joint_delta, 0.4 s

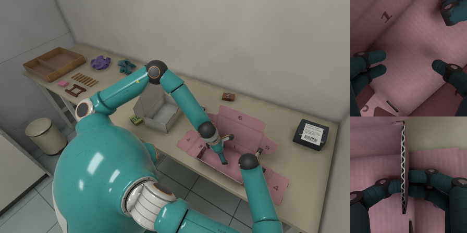R joints 51 75 -38 118 -123 65 -47, 525 -280 10, 49 12 -86, 22 -98 -1, 0, tips 0 -10 128, 12 6 130, -12 5 129. L joints 141 11 -119 90 -82 38 -18, 465 -156 41, 35 -16 -92, -54 -84 -6, 64, tips 0 42 138, 12 -38 139, -12 -40 139. Torso joints 438. Base. Camera 19 -471 855, 38 59 -71, 78 -61 -10

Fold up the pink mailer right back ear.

R495494494494492495498500t500504499i500495498m500494498 L591530555576557543525496t500497500i500500500m500501500 B500500500
